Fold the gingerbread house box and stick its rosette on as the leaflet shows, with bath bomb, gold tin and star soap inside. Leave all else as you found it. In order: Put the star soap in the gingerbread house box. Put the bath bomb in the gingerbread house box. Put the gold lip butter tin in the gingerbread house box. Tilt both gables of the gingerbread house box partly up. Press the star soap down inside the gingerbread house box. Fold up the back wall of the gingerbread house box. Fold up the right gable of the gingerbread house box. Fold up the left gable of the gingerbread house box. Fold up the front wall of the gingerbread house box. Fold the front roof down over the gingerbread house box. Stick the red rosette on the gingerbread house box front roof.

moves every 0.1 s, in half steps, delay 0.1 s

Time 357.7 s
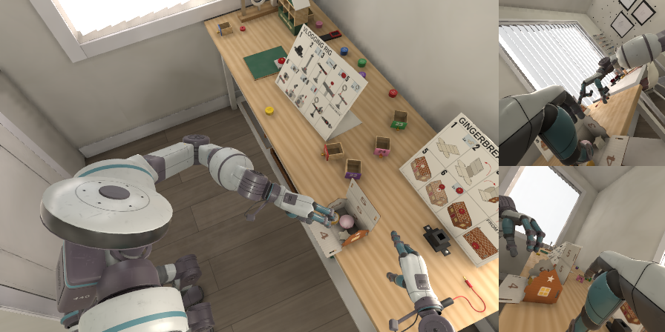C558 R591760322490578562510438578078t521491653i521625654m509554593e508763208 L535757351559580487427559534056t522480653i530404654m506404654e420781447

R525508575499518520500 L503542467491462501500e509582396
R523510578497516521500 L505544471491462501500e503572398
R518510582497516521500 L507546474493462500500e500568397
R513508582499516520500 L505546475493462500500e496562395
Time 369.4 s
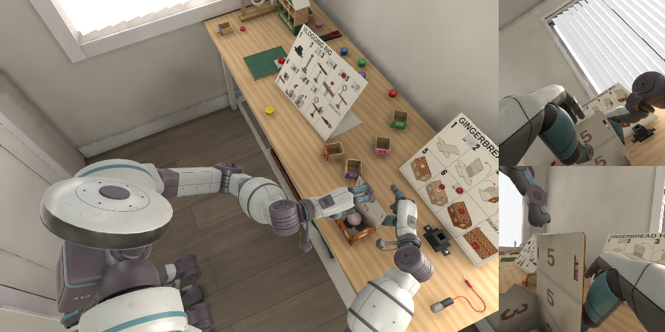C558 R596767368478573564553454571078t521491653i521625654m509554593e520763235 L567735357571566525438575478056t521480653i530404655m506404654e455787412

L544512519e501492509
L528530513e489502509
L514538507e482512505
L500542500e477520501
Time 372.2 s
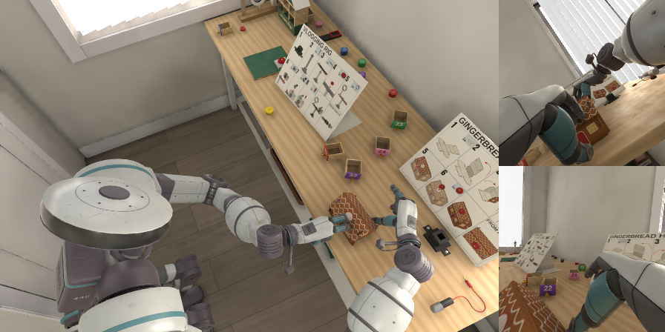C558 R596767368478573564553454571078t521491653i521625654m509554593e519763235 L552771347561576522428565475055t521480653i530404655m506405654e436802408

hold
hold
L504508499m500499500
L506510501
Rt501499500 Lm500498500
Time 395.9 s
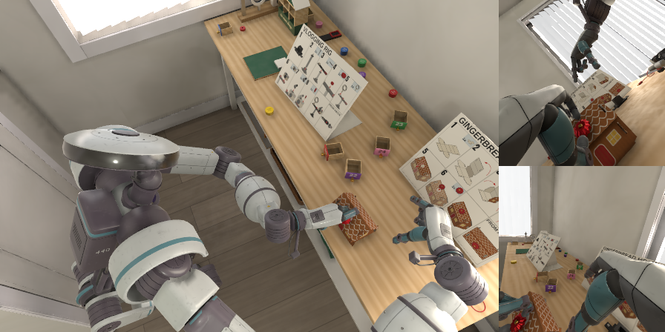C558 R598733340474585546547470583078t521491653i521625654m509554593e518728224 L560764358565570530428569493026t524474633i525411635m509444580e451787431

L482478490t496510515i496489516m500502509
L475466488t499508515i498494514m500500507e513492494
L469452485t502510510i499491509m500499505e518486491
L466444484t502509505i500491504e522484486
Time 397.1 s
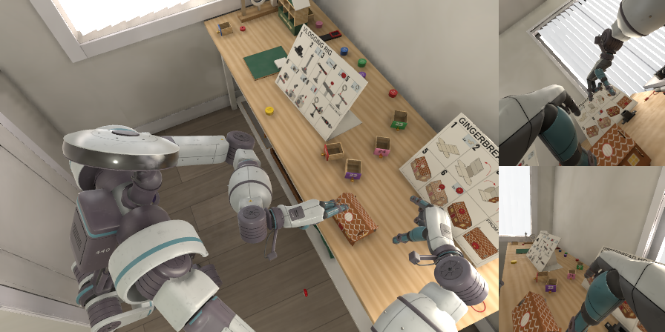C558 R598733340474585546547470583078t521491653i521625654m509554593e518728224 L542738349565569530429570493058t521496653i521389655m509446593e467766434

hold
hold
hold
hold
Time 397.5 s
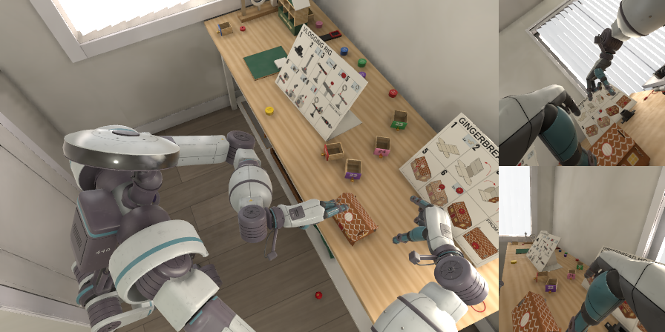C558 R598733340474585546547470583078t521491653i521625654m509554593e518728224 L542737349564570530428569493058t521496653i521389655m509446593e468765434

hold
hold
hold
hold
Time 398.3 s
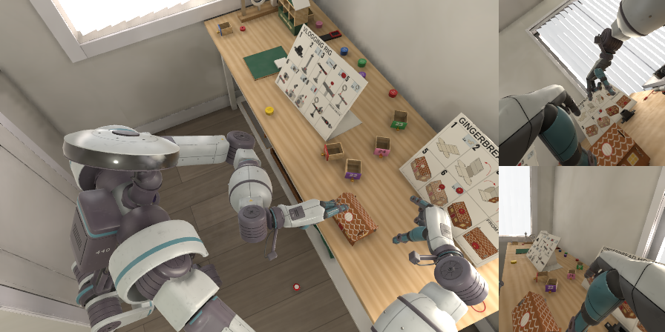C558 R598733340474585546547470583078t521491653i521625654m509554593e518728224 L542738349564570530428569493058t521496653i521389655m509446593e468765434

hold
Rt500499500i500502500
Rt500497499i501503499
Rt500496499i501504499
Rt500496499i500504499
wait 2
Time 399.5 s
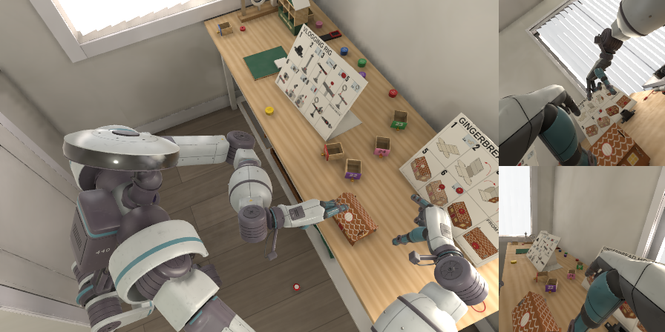C558 R598733340474585546548470582085t521486652i521629653m509554593e518728224 L542738349564570530428569493058t521496653i521389655m509446593e468765434

R423502467493516504500t500511501i500486501 L506486501500504500500e505478516
R407512460493518504500t500512501i500495500 L504484499502506499500e503488512
R404522460494518506500i500496500 L506484501502506499500e500492512
R408530462495518508500i500497500 L506488501499506498500e499492510
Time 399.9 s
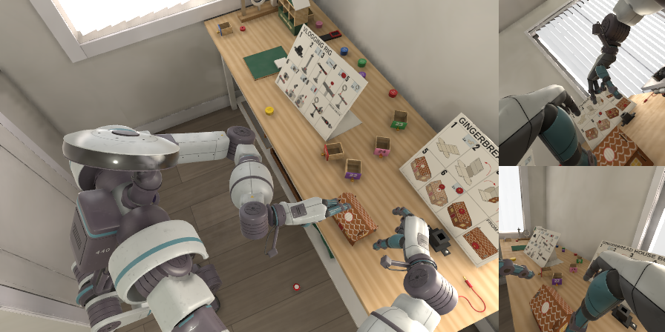C558 R581735333477586545558475578064t521500655i521615655m509554593e505714209 L544735349566570528428569496058t522496653i521389655m509446593e469761437

R412540460495518508500t500502498e408378448 L508486502499506498500e502484513
R411548458495518508500t500499500i500494501e412394460 L508486502500506500500e505476518
R411556458498516508500t500498499i500499500 L508486502500504500500e505478518
R413562459498516508500t500501500i500501500 L507488503500504500500e502484513
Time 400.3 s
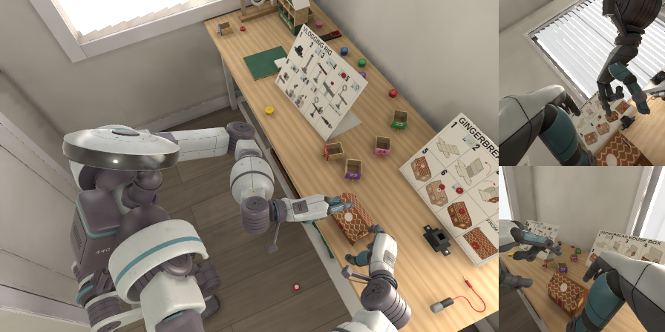C558 R562743325478587545569481570059t522502654i522610655m509554593e486688197 L546732350567570526428570499058t522496653i521389655m509446593e469758439

R420568462498516508500t500506500i500496500m500500499 L508490502500506500500
R423574467498516508500t499500500i500501500m500501500 L508486502502506499500
R428582470498516508500t499500500i500501500m500500501 L508488502502504499500
R434586472500516507500t500499500m500500501 L507488500500504500500
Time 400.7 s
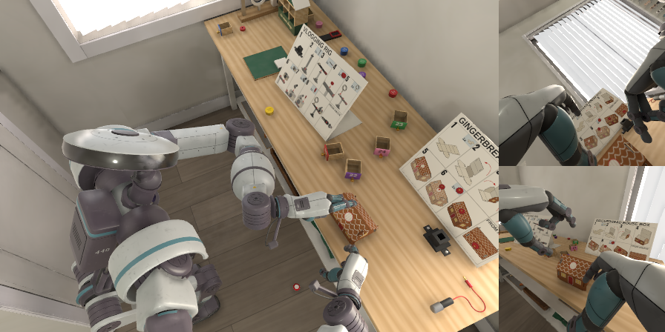C558 R547756318479586547577485562056t522505654i522608655m509554592e472674194 L547730350568569524428570501058t522496653i521389655m509446593e469755442

R438590474500514507500 L507490500500506500500
R443592478500514507500 L507488503
R447596482500514507500 L507488503499504498500
R451600484499516506500 L507490503500506500500
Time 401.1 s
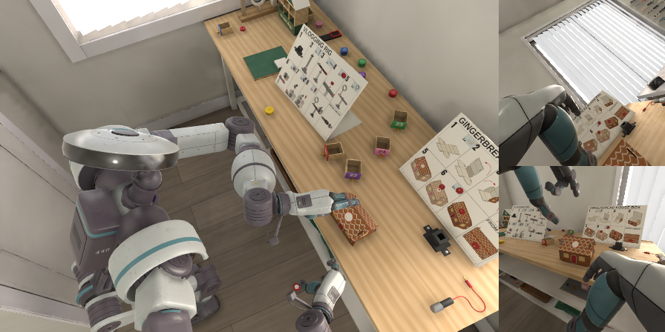C558 R533778312481584550585489552058t521504654i522611655m509554593e469672193 L549727350569569522429570504058t522496653i521389655m509446593e469754443

R458604487501516504500e534532504 L506490501502506499500
R462606489502514506500e536550500 L507488503
R467606490502514506500e541564504 L507490500500504500500
R471608493501514504500e549564509 L507490500500506500500
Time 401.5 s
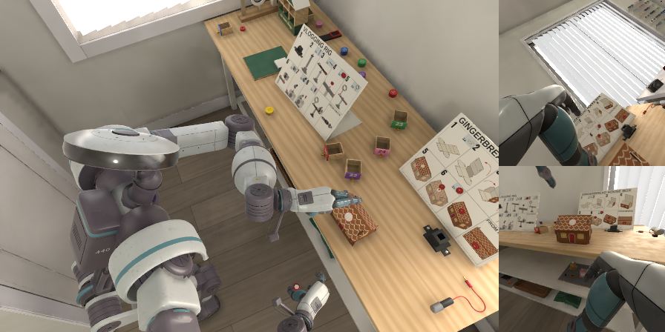C558 R524800310483583553590492542058t521504654i522611655m509554593e475679193 L550724351570568520429570507058t522496653i521389655m509446593e469753444

R475610498502516503500 L506490501
R477612501502516503500 L507488503499504498500
R482612502502514503500 L507490500500504500500
R486612504502514503500 L506490501502504499500e499488510
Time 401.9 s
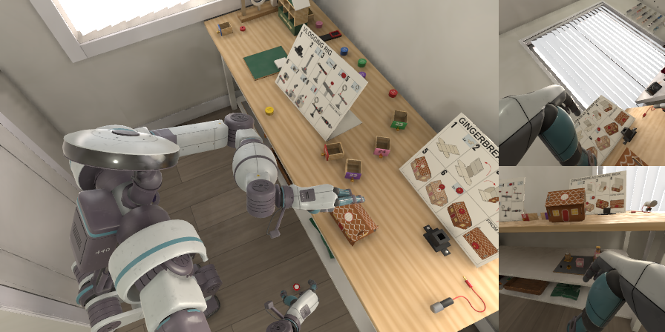C558 R520820310486581556594494533058t521504654i522611655m509554593e485694196 L551722351571568517430571509058t522496653i521389655m509446593e469752446

R490612507502516503500 L506490501502504499500e500486512
R492612510502516503500 L507490503500504500500
R495612510502514503500 L507490503500504500500
R499612513502514503500 L506488501499506498500
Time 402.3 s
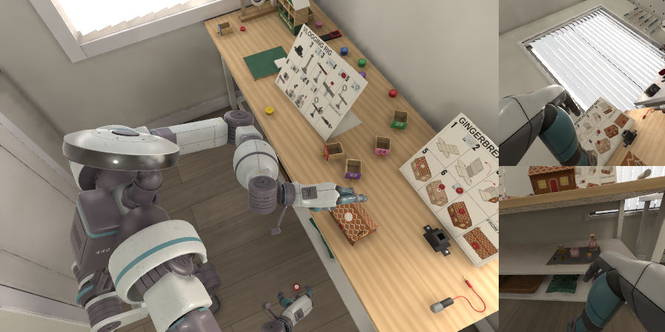C558 R517847312490579560598496521058t521504654i522611655m509554593e495715201 L553720351571568516430571511058t522496653i521389655m509446593e469749447

R500612514502516503500 L506490501
R502612518504516502500e523604547 L507490503500504500500
R505610518503516501500 L506490501500504500500
R508610519503516501500 L506490501500504500500
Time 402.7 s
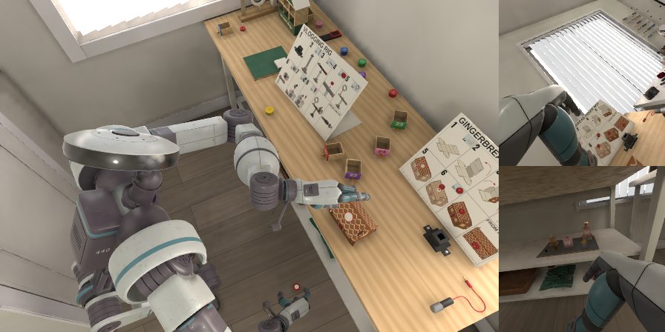C558 R517867315494577563599498512058t521504654i522611655m509554593e500737210 L554718351572568513431571513058t522496653i521389655m509446593e469748449

R508610519503518501500 L506490501502506499500
R509610521503518501500e499600558 L506488501
R511610521503518501500e494598561 L507488503500504500500
R513610523504520502500e487598564 L508488502500506500500
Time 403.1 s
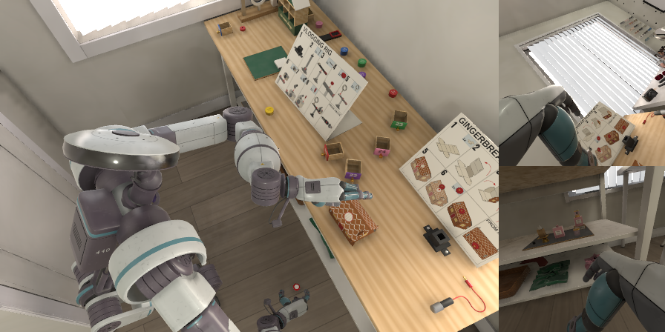C558 R519894320502575566600499498058t521504654i522611655m509554593e501759221 L555715351573568512432571516058t522496653i521389655m509446593e469747450

R511610521504522502500e477600567 L508488502499506498500
R510608522504524499500e469598570 L508486502499506498500
R506596517503522498500e468588564 L508486502500506500500
R503576512503520498500e468570554 L507488503502506499500
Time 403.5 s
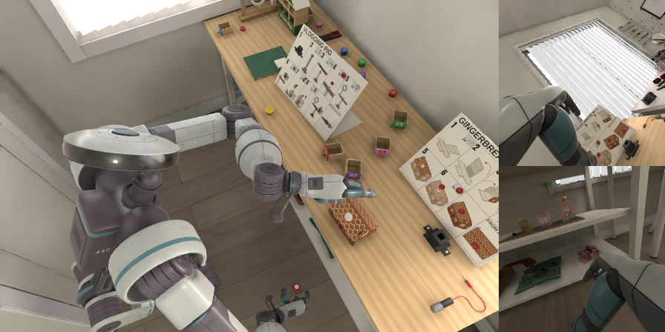C558 R522916324512571569599500483058t521504654i522611655m509554593e496779235 L557713351574567508433571519058t522496653i521389655m509446593e468745451

R503546505502514499500 L504492502
R501518502
hold
R499500498498502501500
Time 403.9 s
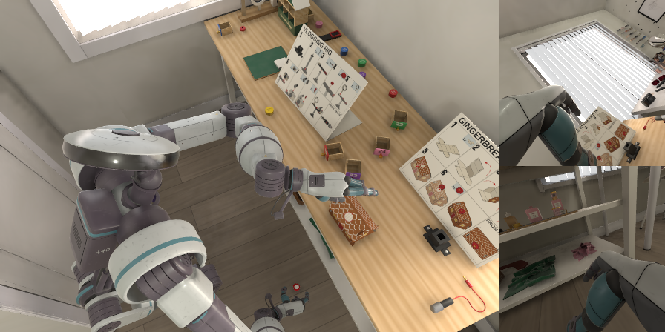C558 R522925326517570569597500476058t521504654i522611655m509554593e492790243 L558711352574567507433572521058t522496653i521389655m509446593e468744453

R500500500
hold
hold
hold
R500502500 L500502500e501510494
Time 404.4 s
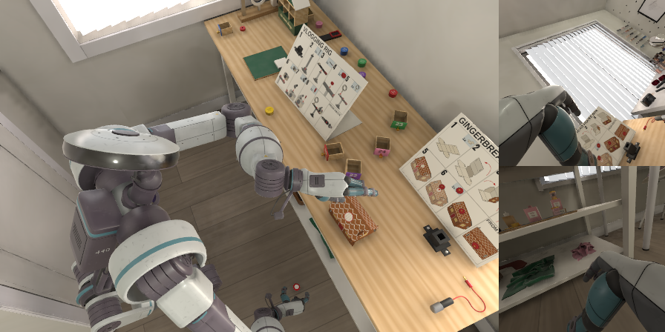C558 R522925326517571569597500475058t521504654i522611655m509554593e492789243 L558711352574567507433572521058t522496653i521389655m509446593e468744453

R497512499e468518480 L502512499e500558471
R497526499e441540464 L502528499498500501500e498610446
R495542496e431556464 L502544499e497640433
R499550498500500500500e433566474 L503554501e495642429
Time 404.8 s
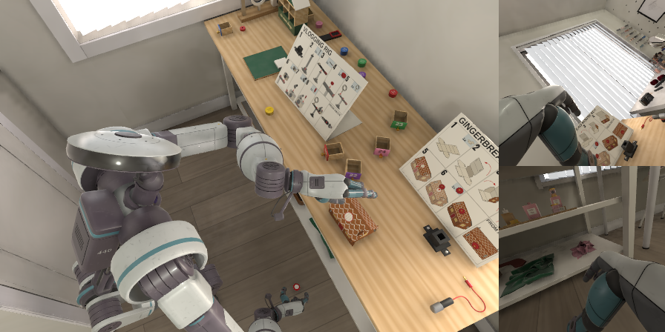C558 R522929325517571568597500475058t521504654i522611655m509554593e486794239 L558715351574567506433571521058t522496653i521389655m509446593e468755447

R499556498e437568484 L502560503e491634432
R500550500e449562488 L501552502e496610443
R500546500e458558491 L500546500e500594450
R502540499e466554491 L499540498e503584453
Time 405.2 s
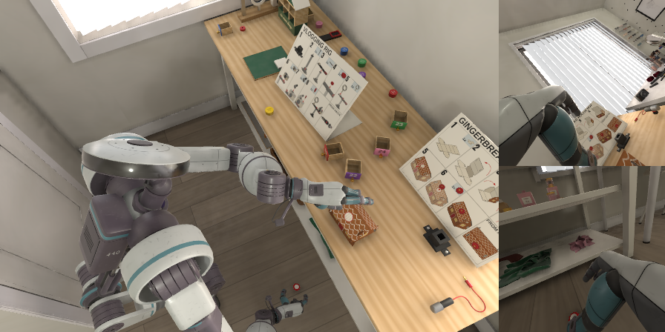C558 R521940325517571568597501475058t521504654i522611655m509554593e473807235 L558727352574567506433571521058t522496653i521389655m509446593e466783434

R500542500e464554492 L500542500e503582453
R501542502e461556495 L500540500e502582448
R501540502e458556494 L500540500e503582446
R504536502e455554493 L499536498e504578440
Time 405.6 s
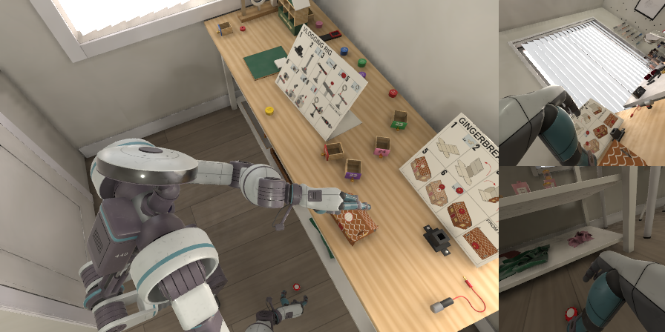C558 R521948325517571568597501475058t521504654i522611655m509554593e466818233 L558735352574567506433571521058t522496653i521389655m509446593e467801424

R504526502502500499500e453550490 L497526499e509570437
R504512502e450536492 Le504550437
R503500501501500497500e463518498 L499500498e499524455
L499496498502498499500
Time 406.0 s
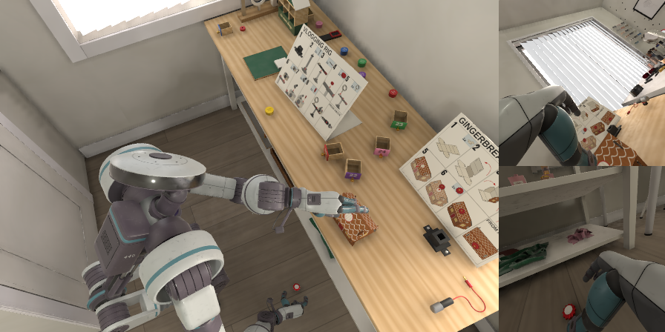C558 R522954325517571568597501476058t521504654i522611655m509554593e456828231 L558741352574567506433571521058t522496653i521389655m509446593e468815412

L498502501
hold
R501502502t500499500i500501500
R503516512t500503500i500497500
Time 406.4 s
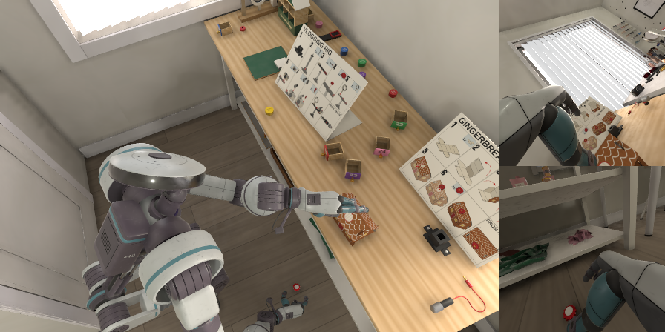C558 R522953325517571568597500476058t521504654i522611655m509554593e454829231 L558740352574567507433572521058t522496653i521389655m509446593e468816409

R508536526t500506500i500494500
R509550535500502500500t500510500i500491500
R511554536500502500500t500504500i500496500m500500499
R509550535t500498500i500501500
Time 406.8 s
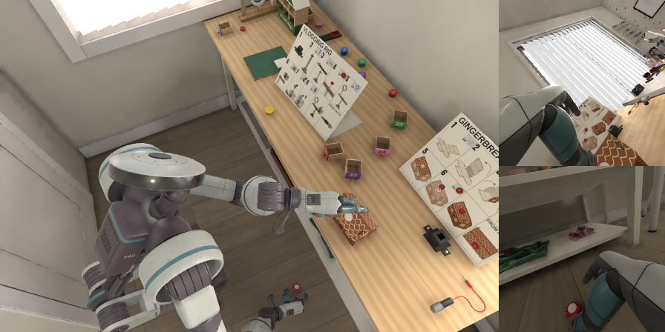C558 R524959330518571569597500475050t521509654i522606655m509554593e454834238 L558740352574567507433571521058t522496653i521389655m509446593e468816409

R510544534t500499500i500499500
R507538529t500503500i500497500
R506532524t500503500
R506526517t500504500
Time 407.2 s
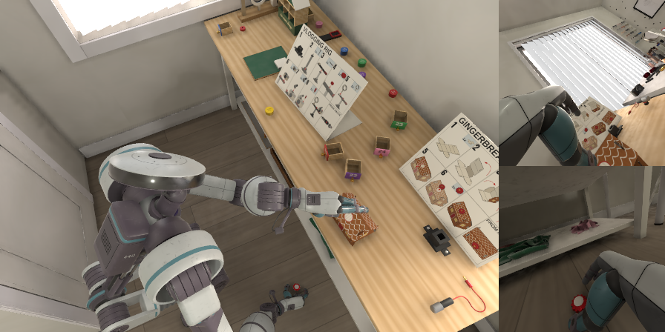C558 R525969337518570569597500475048t522510654i522603655m509554593e456841250 L558740352574567507433571521058t522496653i521389655m509446593e468816409

R505522511t500509499i501491499m500500499
R502520506t500499500i500501500m500499500
R498518501t500499500i500502500m500500501
R500514500t498498500i499505500m500500501
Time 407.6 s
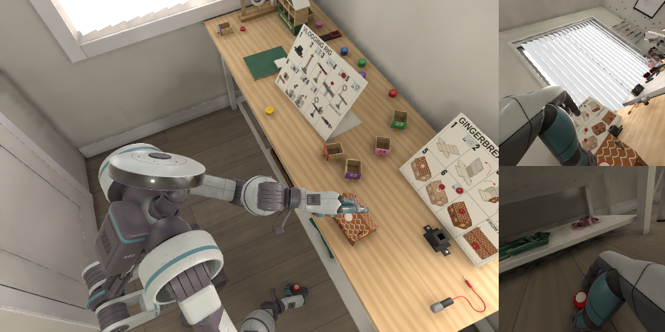C558 R526973340518570569597500475038t523516653i522597654m509554592e457843257 L558740352574567507433571521058t522496653i521389655m509446593e468816409

Rt497498500i498506500
Rt496497500i497508500
Rt495497500i497509500
Rt495499500i497504500
R499508503t497504500i498498500
R499502503t497505500i499496500
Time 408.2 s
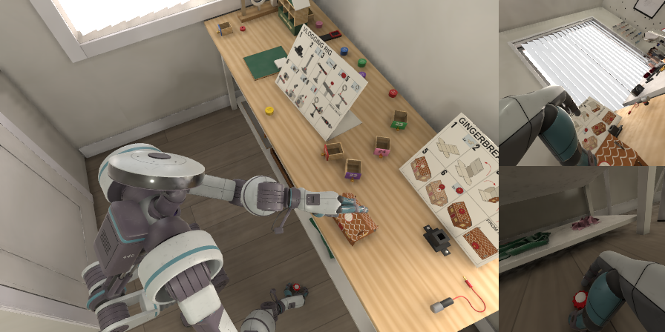C558 R526974340518570569597500475039t524516653i523596654m509554593e457844257 L557740352574567507433572521058t522496653i521389655m509446593e467816409

R496500501
R493500500t498505500
R492500498t498505500i500495500
Rt498504500i500496500
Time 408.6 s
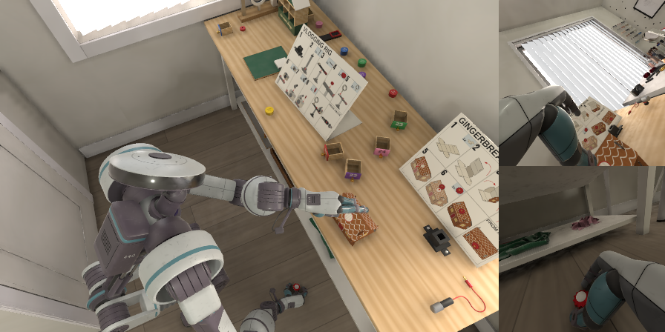C558 R526973340518571569597500475033t523520653i522593654m509554593e456843256 L558740352574567507433571521058t522496653i521389655m509446593e468816409

Rt498504500i500496500
Rt499504500i501496500
R500502500500500500500t499505499i500496500
Rt499506499i500496500
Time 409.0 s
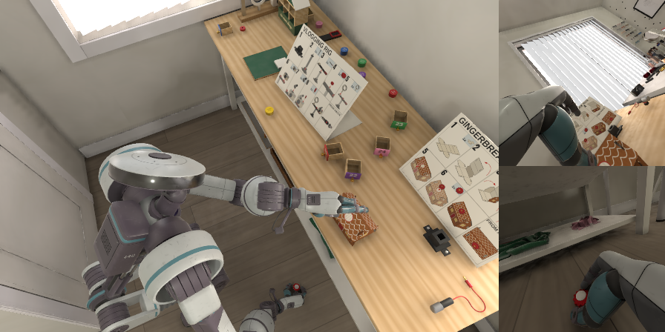C558 R525973340518571569597500475027t523524654i523588655m509554593e456843256 L558740352574567507433572521058t522496653i521389655m509446593e468816409

Ri500496500
R500500500t499504500i501496500
Rt499504500i501495500e507498500
Rt499501500i500498500
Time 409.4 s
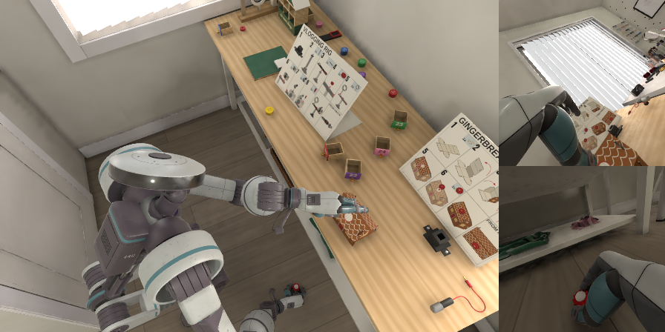C558 R525973340518571569597500475022t523527653i523585655m509554593e456843256 L558740352574567507433571521058t522496653i521389655m509446593e468816409

Rt499504499i500495499m500500497
Ri500496499m500499496
Rt499505499i500495499
Rt499504499i500497499m500500496
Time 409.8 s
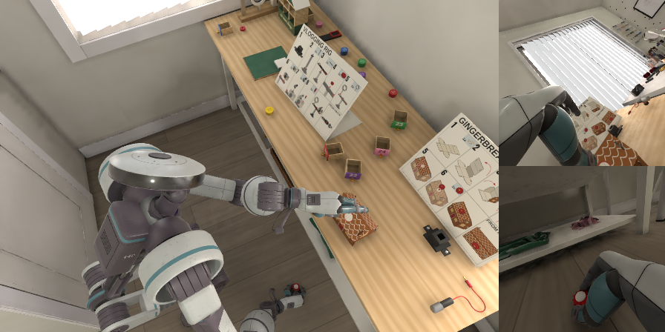C558 R525973340518571569597500475021t523527653i523584655m509554591e457843256 L558740352574567507433571521058t522496653i521389655m509446593e467816409

Rm500500496
Rm500500496e488504503
Rt500505499i501496499m500500496e470508505
R500500500m500501497e461512509
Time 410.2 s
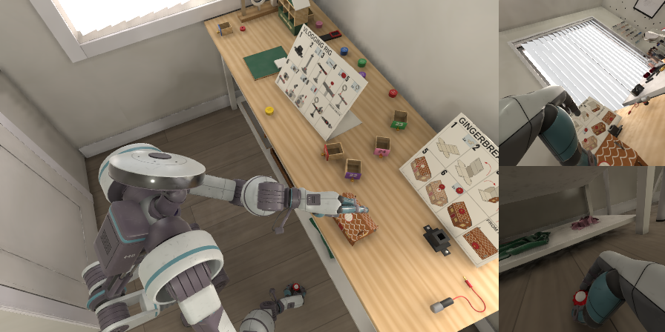C558 R525973340518571569597500475021t522527653i523584654m509554585e456843256 L558740352574567507433571521058t522496653i521389655m509446593e467816409

Re459512510
Re460512512
Re459512515
Re463510517
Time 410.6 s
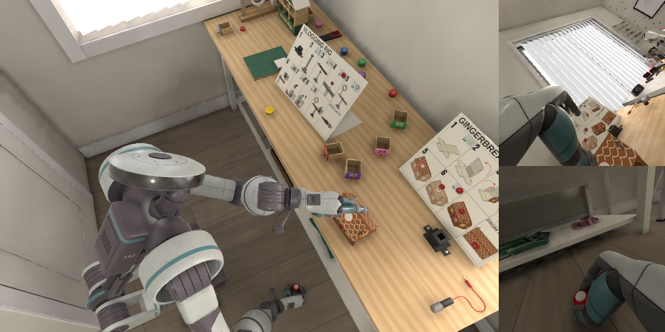C558 R525973340517571569597500475021t522528653i523584654m509555583e448846258 L558740352574567507433571521058t522496653i521389655m509446593e468816409

R500496500e465508513 Lt500497500i500502500
R503488501e469504504 Lt500493500i500505500
R500480500e468500495 Lt500491498i500508497
R500470500e465496487 Lt500490492i501510492
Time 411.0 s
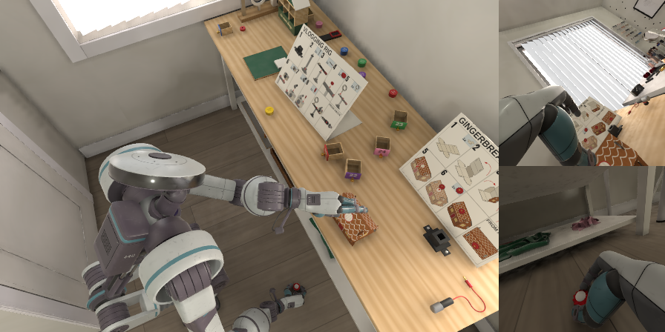C558 R525972340517571568597500475021t522528653i523584654m509555583e440847260 L558740352574567507433571521052t522491653i521392655m509446593e467816409

R500458500 Lt501491498i501507500m500500499
R498446501 Lt500501501i500500499m500501500
R497430495505498504500t500506499i500495499 L501500497505504492500t500501498i500501496m500500501e496496531
R495412489513494513500t501507499i500494499m500500498 L497504492512508482500t500495499i500505499m500500499e493484588
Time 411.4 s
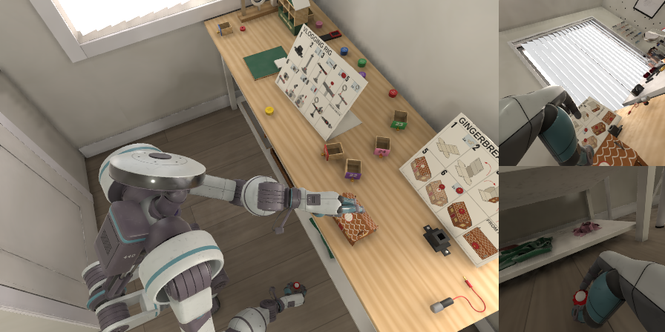C558 R525962340517571569597501475021t522528653i523584654m509555583e430846257 L558740351574567507434572521041t522484651i522400652m509446593e468816409

R492396484522490519500t501508499i501493499m500501497 L497506492517512475500t501483500i502517498m500500497e492472623
R490390480523490521500t501509499i501492499 L498506494519514474500t499502500i500499498m500499500e489468619
R489390476520492520500t501510499i501490498m500501498 L500506493520516475500t500502497i500496500m500500501e489464608
R489388476520492520500 L497502492518516476500t500496496i500502500m500500499e484468589
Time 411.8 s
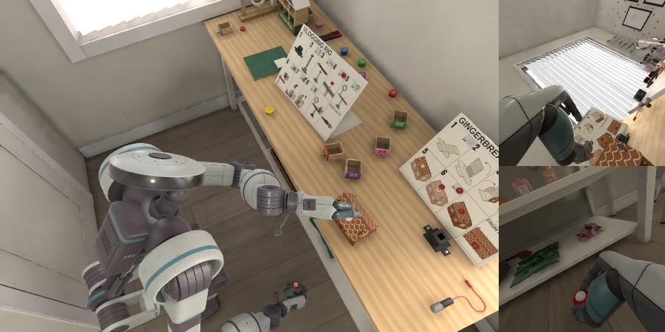C558 R522941336504562578597517482020t523529653i523584655m509556580e413842254 L558740350585552508449578536031t522478650i523407648m509445592e466811430

R492390477519492518500m500500499 L498502494517516479500t500504497i500496499m500500501e482480567
R494392476519492518500 L501504494516516480500t500499500i500502499m500500499
R492394474519494518500 L501504497514514481500t501494499i501506498m500500497
R492394474518494517500 L501502497515514483500t498504499i500497499m500500501
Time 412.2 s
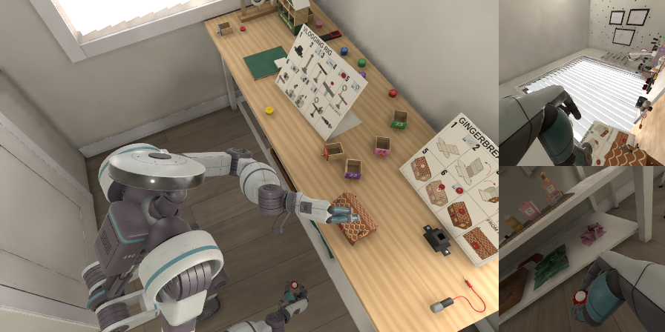C558 R520917330492552585594532490020t523529653i523584655m509556579e406835244 L558740349593537505465579550034t522479647i522405648m509445592e463807444

R492394474515494516500 L499500496515514483500t498506498
R494394473515494516500 L501500497515512483500
R497394473516496518500 L501500497515512486500
R497396473515496516500 L502500499515512486500e492472543
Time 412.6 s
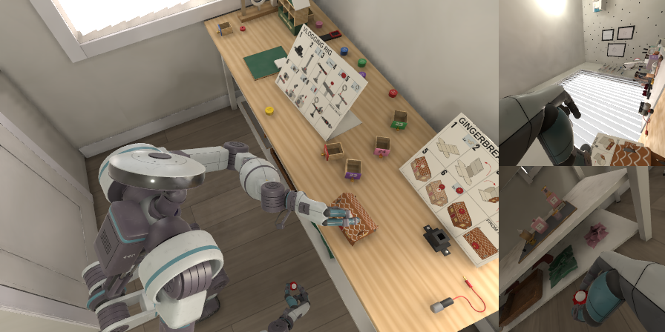C558 R519897325485543589591542496020t523529653i523584655m509556579e406825230 L558740348596527501478577560038t520482645i522402647m509446593e459805452

R499394472514496515500e508454450 L502498499515514486500
R500394471514496515500e510454453 L502500499516512487500t502500500
R501394473514496517500e513454454 L502500496514512488500
R504396473513496516500 L502500496514512488500
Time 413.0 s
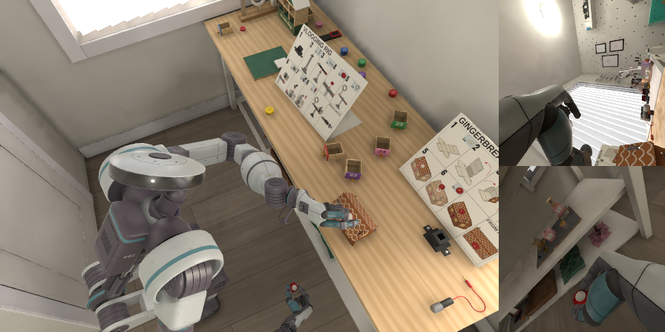C558 R518874319479532592586551502020t523529653i523584655m509556579e407815219 L558739347598517495491571570039t521483645i522401647m509446593e458799460

R505394475513496516500 L501500497514512488500e495476525
R507394474513496516500 L502498499515512490500e495478522
R509394473513498516500 L501498497515510490500
R512394475512498514500e514468474 L502498496515510490500
